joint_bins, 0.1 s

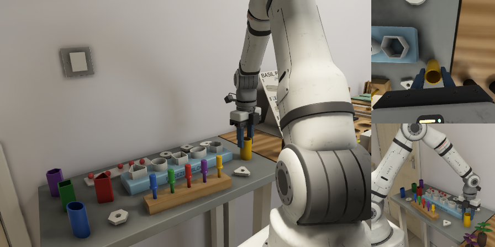R joints 36 28 110 0 42 -38, 462 -286 61, 0 1 -100, 3 -100 -1, 39. Torso joints 453. Base. Camera -94 346 409, 78 -54 -31, -58 -81 -6

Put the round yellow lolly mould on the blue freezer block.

128 126 128 128 130 128 76 128 128 128 128
